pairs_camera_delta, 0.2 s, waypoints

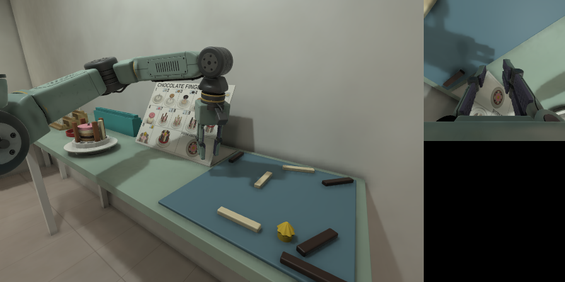R -9 27 584, -8 89 45, -95 8 -32, 34. Base. Camera 295, 2 -95 -32

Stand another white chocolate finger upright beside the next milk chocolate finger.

position x=+102 y=+38 z=-37 rotation rx=+1.2 ry=+37.0 rz=+11.6 | base forward=+0 left=+0 turn_left=+0.0
